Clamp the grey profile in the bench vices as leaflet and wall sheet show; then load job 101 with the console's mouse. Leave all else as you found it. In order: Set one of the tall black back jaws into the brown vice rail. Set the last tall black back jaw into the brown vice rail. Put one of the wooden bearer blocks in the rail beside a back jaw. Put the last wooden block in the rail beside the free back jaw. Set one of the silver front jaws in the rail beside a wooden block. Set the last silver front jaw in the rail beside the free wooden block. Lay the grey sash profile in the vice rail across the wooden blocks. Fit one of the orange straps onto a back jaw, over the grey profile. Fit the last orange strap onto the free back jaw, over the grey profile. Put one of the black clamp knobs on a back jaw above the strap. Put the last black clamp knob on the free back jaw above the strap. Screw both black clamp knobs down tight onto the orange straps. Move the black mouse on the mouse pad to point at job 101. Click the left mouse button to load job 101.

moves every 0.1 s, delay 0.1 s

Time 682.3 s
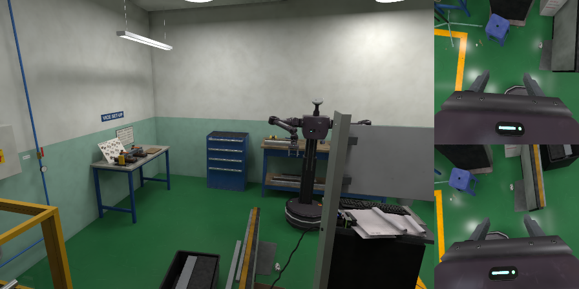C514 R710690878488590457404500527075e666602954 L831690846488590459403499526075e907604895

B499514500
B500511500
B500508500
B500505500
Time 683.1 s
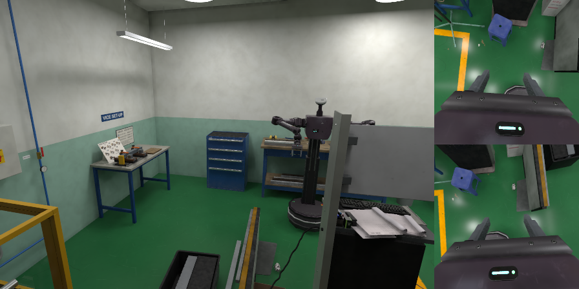C514 R718690876488590457404500527075e674602952 L839690845488590459403499526075e915604893

hold
hold
hold
B503500500
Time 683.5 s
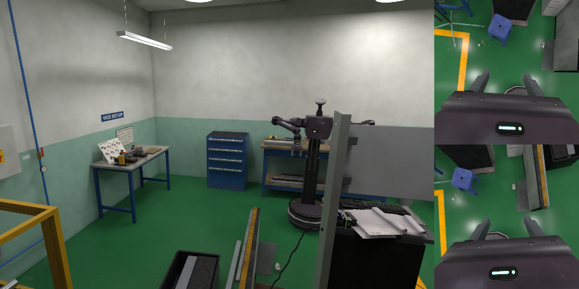C514 R717690876488590457404500527075e674602952 L838690845488590458403499526075e915604893

B507500500
B511500500
B514500500
B518499500
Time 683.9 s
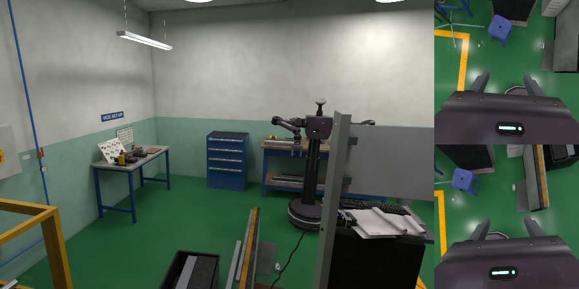C514 R717690874488590457404500527075e673602950 L838690842488590458403499526075e914604890

B521499500
B524499500
B528499500
B531499500
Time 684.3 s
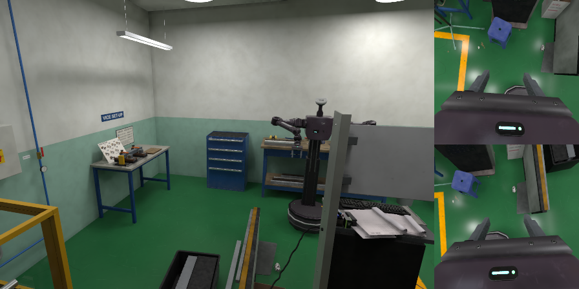C514 R714690864488590457404500527075e670602941 L835690833488590459403499526075e911604881

B534500500
B536499500
B539499500
B542499500
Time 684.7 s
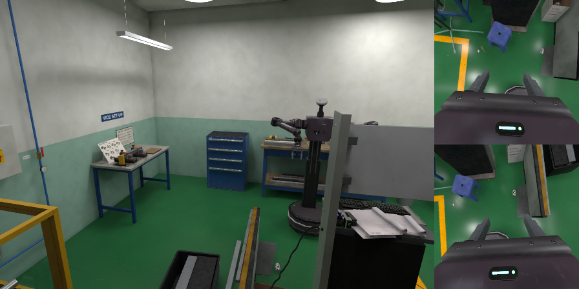C514 R710690850488590457404500527075e666602926 L831690819488590459403499526075e907604867

B544499500
B545499500
B547499500
B549498500
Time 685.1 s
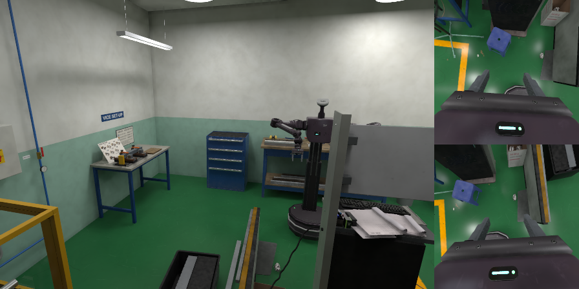C514 R705690831488590457404500527075e661602908 L826690800488590459403499526075e902604848

B551498500
B552499500
B552499500
B553498500
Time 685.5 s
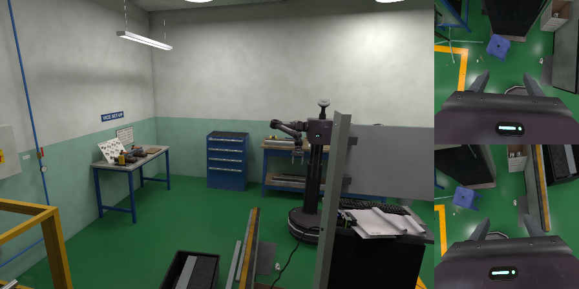C514 R699690809488590457404500527075e655602886 L819690778488590459403499526075e896604826

B553498500
B553499500
B553499500
B553498500
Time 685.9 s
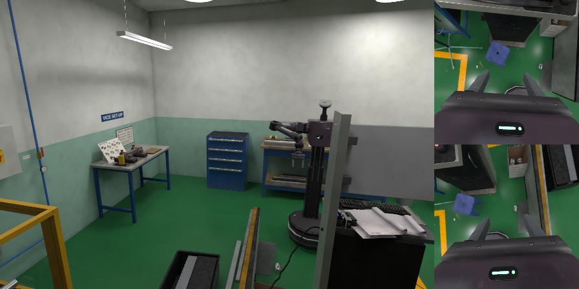C514 R692690786488590457404500527075e648602863 L813690755488590458403499526075e889604803

B552498500
B551499500
B550499500
B549499500
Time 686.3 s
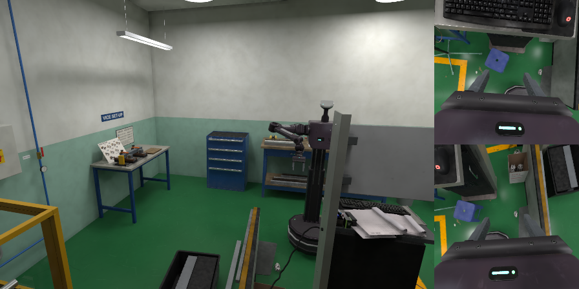C514 R686690764488590457404500527075e642602840 L806690732488590459403499526075e883604781

B547499500
B545499500
B543498500
B541499500
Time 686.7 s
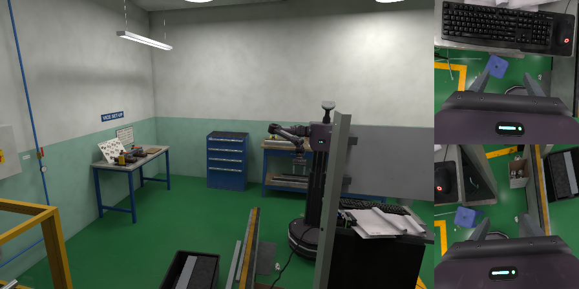C514 R680690743488590457404500527075e636602820 L801690712488590459403499526075e877604760

B538499500
B536499500
B533499500
B530499500
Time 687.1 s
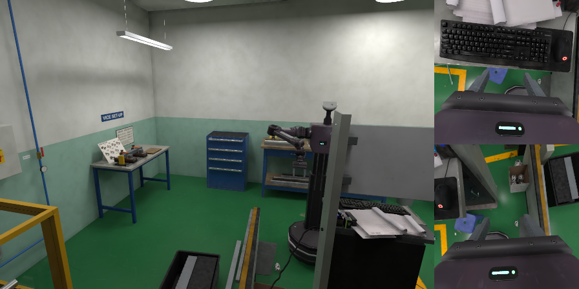C514 R675690726488590457404500527075e631602803 L796690695488590459403499526075e873604743

B526499500
B523499500
B520500500
B517500500
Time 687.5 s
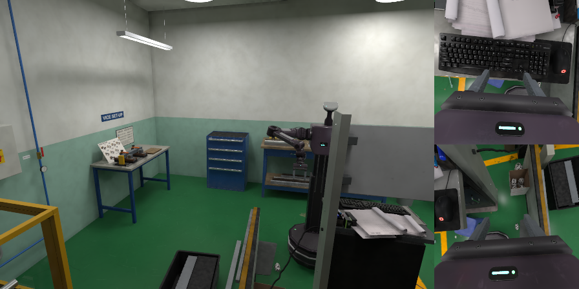C514 R672690714488590458404500527075e628602791 L793690683488590459403499526075e869604732

B513500500
B509500500
B506500500
hold
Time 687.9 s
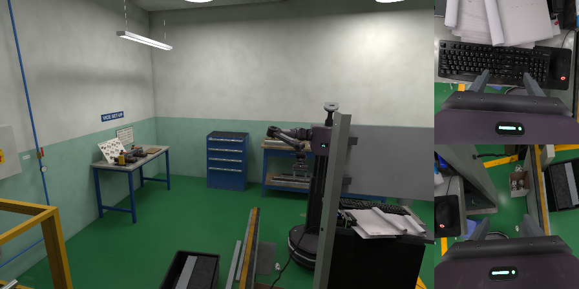C514 R670690708488590458404500527075e626602785 L791690677488590459403499526075e868604726

hold
hold
R510502497500500500496 L506489496497502502534
R520506493 L512478491494503503500
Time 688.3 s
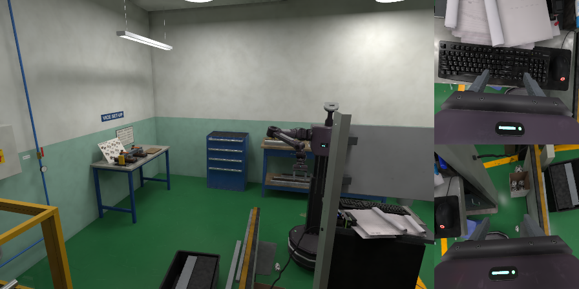C514 R670690708488590457404500527075e626602785 L791690677488590458403499526075e868604725

R529508490499500500500 L518469486491504505500
R535510488 L521463483489506506500
R537511488499499501500 L522460484489506507500
R537511488498499501500e527500452 L521458484488506507500
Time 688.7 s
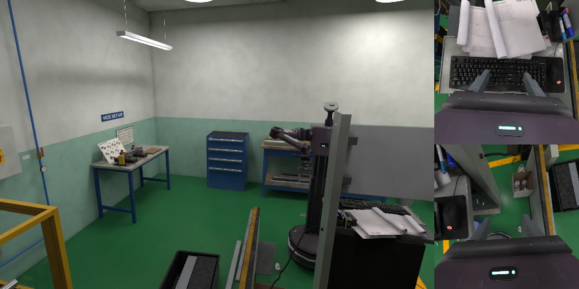C514 R684695703488589457404500527071e634601763 L799675670477582447406496534075e880611748

R537511487 L520457483488506507500
R537511487499500500500 L520458483488506506500
R537511487499500500500 L521458483488506506500e502517525
R536511488498500500500 L521457484488506507500e500516520
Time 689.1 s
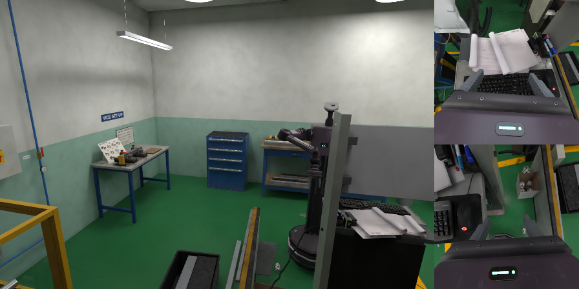C514 R699699697487588455404499527071e645603748 L808659663466570437410494542108e883617761

R536511488 L520457485488506507500e499512514
R537510488 L520457485488506507500e499508509
R536511488499499500500 L521457485489506507500e499506503
R534511488498499500500 L521457485489506506500
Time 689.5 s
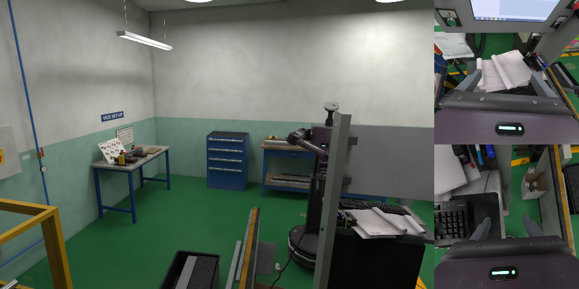C514 R718705690487588454404500526071e664609732 L819638654451551429416493553109e883625769

R530509489 L520457485488506506500
R525507492 L520456486488506507500
R516504496499500500500 L520456486488506507500
R508501498 L520456486488506507500
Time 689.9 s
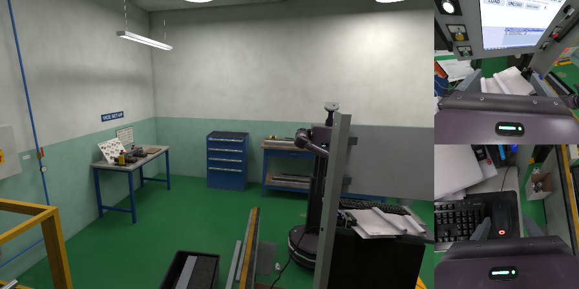C514 R730709685487587452403500526071e674613728 L827621648441535427421494561109e883624768

R503500500 L519459487489506506500e499495487
R501500500 L517462489489505505500
L513470492492504504500
R500500501 L510480495495502503500
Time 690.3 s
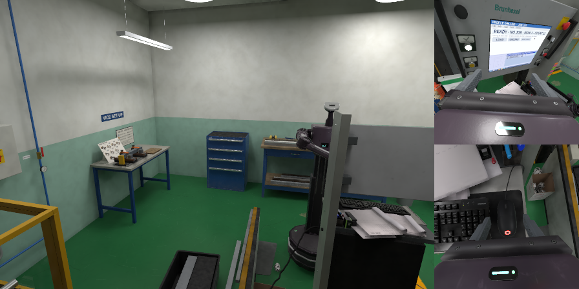C514 R732710684487587452403500526071e677614727 L836603641432516429428499569109e883622763

L505489498497501502500
R500499502
hold
hold
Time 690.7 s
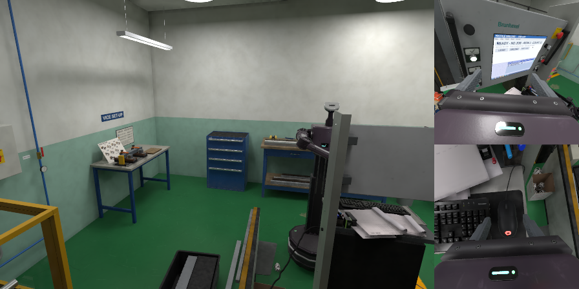C514 R733710684487587452403500526071e677614727 L840598639430511430429500571109e883620761

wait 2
L498499502
R498500501 L497498502
hold
R499499501
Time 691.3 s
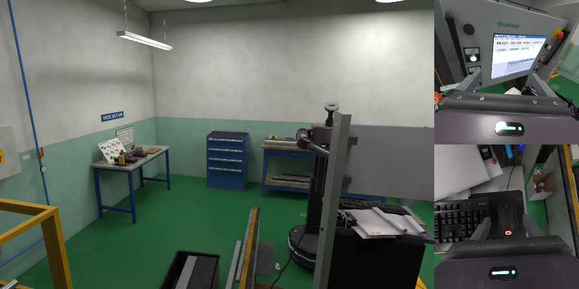C514 R732710684487587452403500526071e677614727 L839598639430511430429500571109e883620761

hold
L499499502
R499504502
R499514503
R499518503500501500500
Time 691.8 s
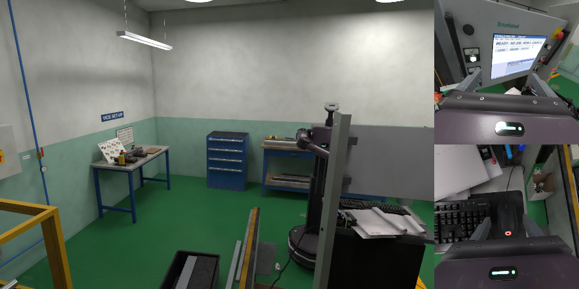C514 R732711684487587452403500526071e677614727 L839598639430511430429500571109e883620761

R498516502e505507498
R498514502
R499513502
R499513502
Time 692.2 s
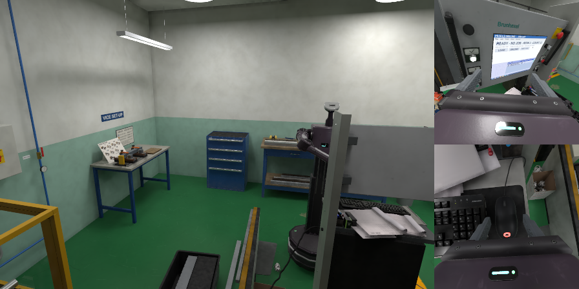C514 R732719685486587452404499527071e678618727 L839598639430511430429500571109e883620761

R499513502
R499509501
R499504501
hold
